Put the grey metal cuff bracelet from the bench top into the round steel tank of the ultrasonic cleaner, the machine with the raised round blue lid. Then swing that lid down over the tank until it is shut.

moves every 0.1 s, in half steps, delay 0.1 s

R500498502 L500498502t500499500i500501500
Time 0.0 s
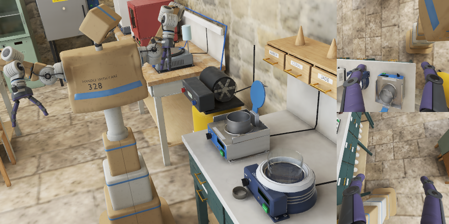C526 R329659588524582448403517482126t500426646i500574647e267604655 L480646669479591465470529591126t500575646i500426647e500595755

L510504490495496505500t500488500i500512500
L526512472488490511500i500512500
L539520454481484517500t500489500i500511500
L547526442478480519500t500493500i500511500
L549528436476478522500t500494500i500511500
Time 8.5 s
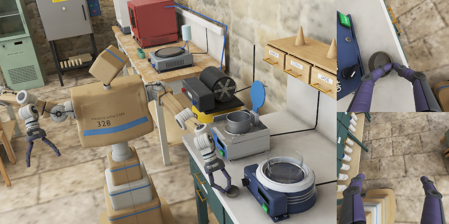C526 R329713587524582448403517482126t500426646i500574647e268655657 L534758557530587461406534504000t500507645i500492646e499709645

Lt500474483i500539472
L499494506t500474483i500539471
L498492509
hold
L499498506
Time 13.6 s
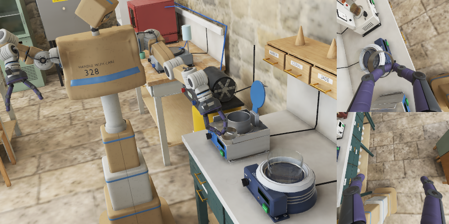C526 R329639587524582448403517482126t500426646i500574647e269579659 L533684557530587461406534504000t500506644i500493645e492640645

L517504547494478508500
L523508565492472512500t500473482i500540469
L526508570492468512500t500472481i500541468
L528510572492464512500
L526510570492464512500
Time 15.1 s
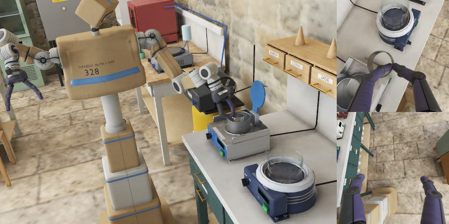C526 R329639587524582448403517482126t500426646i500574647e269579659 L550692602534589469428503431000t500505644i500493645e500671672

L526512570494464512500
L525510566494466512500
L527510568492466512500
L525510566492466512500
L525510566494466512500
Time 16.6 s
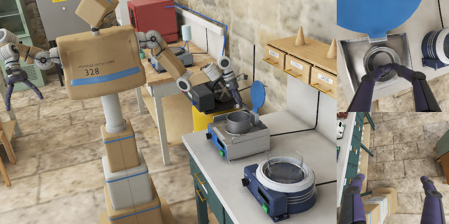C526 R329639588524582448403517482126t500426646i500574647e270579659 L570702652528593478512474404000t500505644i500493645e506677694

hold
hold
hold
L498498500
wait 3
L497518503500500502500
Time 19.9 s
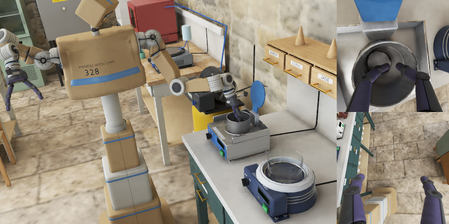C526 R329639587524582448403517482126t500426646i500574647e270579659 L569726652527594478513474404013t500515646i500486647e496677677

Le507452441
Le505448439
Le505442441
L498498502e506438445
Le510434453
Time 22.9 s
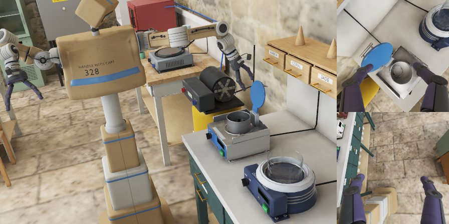C526 R329639587524582448403517482126t500426646i500574647e269579659 L581672652541590488447513416092t500555646i500446647e501603648

L553492517505512495500
L555500518505512493500
L553508519505512493500
L547518516505512495500
L538524514505510495500
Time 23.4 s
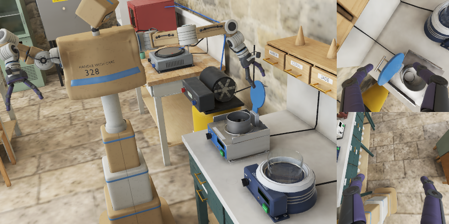C526 R329639588524582448403517482126t500426646i500574647e269579659 L595672656544589488438520424092t500555646i500446647e511604655

L525532511
L510538506
L500542502
L492540502
L484532500
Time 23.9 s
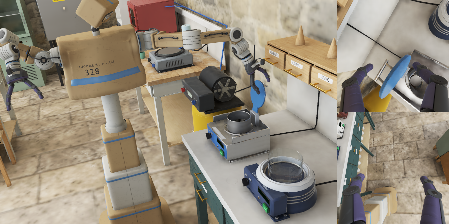C526 R329639587524582448403517482126t500426646i500574647e270579659 L600683657545589488436522426092t500555646i500446647e516611658

L474518495500500500500
L465500491
L457486491500500502500
L444478486501500504500
L430478481501500506500e449480464
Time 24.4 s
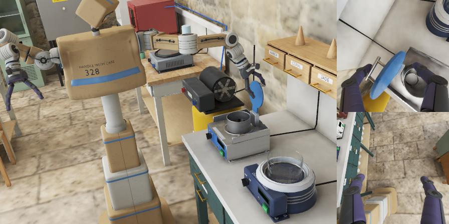C526 R329639587524582448403517482126t500426646i500574647e270579659 L592685655544589488436522426094t500555646i500444646e511614653

L417484478501500506500i500502500e438482461
L411492477501500506500
L411504477503500505500
L413516477504500507500i500502500
L415528478502500508500
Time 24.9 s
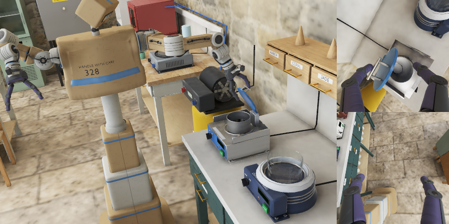C526 R329639587524582448403517482126t500426646i500574647e270579659 L571684649540591489435520427093t500555646i500445646e495611643

L422538481501498506500i500502500
L433546482501498506500
L441552484501500506500
L454550488501500506500
L466544493
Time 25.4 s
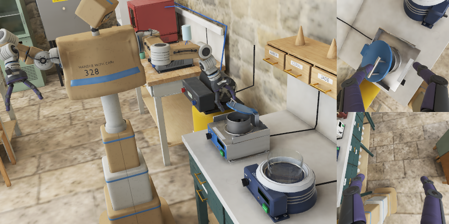C526 R329639587524582448403517482126t500426646i500574647e270579659 L554694644537593490434518427092t500555646i500446646e479618637

L474540495501500504500
L481534498
L487528499
L490524500500500502500i500500501
L492522500e498506500
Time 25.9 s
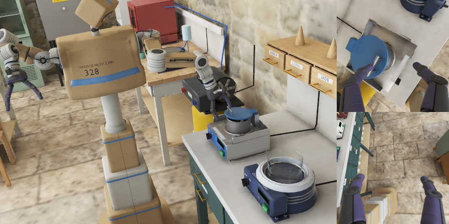C526 R329639587524582448403517482126t500426646i500574647e270579659 L547705642534594491434517427092t500555646i500446646e473625637

L494518499500500502500e502504502
hold
L498502502i500501499
hold
hold
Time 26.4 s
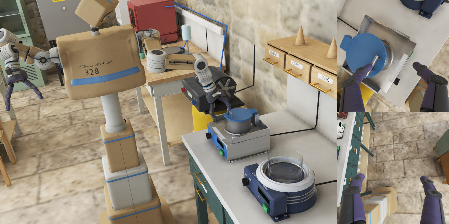C526 R329639587524582448403517482126t500426646i500574647e269579659 L546708641533594492434517427094t500555646i500444647e473626637

L501500504i500503500
Le510474500
Le518448500
Li500504501e525436503
Le528438506
Le533438511
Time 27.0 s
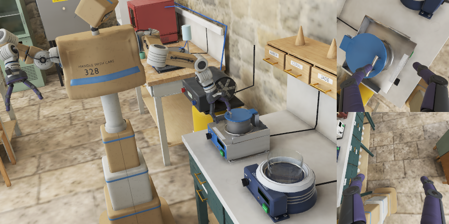C526 R329639587524582448403517482126t500426646i500574647e269579659 L546708642533594491434517427094t500555646i500444646e476618637

L499494504i500505501e532440513
L499478504e512454510
L497460505498500498500i500505501e493462506
L490440510499500496500i500501500e477456505
L482428518499500494500i500498500
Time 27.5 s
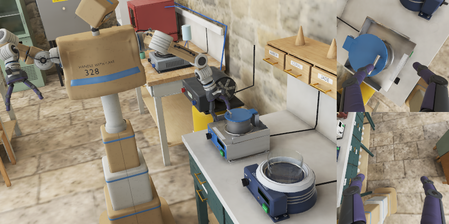C526 R329639587524582448403517482126t500426646i500574647e269579659 L545706642533594491434517427091t500555646i500447647e480604639

L475428524
L473442525499500496500
L480456521
L489470513
L495486507
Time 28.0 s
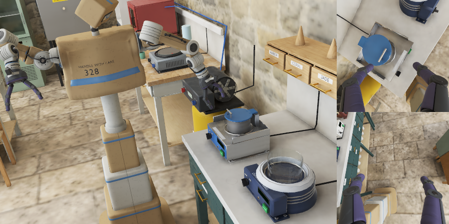C526 R328639588524582448403517482126t500426646i500574647e270579659 L539689646538592490434519427092t500555646i500446647e470592641

hold
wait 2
L501498504
hold
L503498505
hold
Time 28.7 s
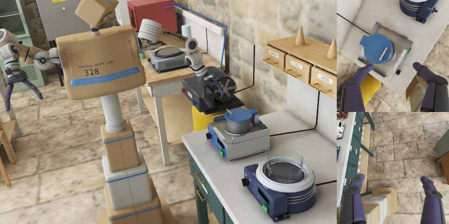C526 R329639587524582448403517482126t500426646i500574647e269579659 L539687647537592490434519427092t500555646i500446647e469591642

hold
hold
hold
hold
hold
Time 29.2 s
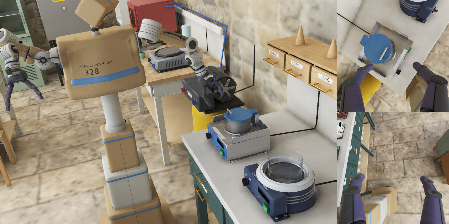C526 R329639587524582448403517482126t500426646i500574647e269579659 L539687647537592490434519427092t500555646i500446647e470591642

hold
hold
hold
hold
hold
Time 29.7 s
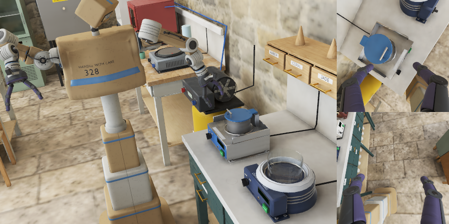C526 R329639587524582448403517482126t500426646i500574647e269579659 L539687647537592490434519427092t500555646i500446647e470591642

done
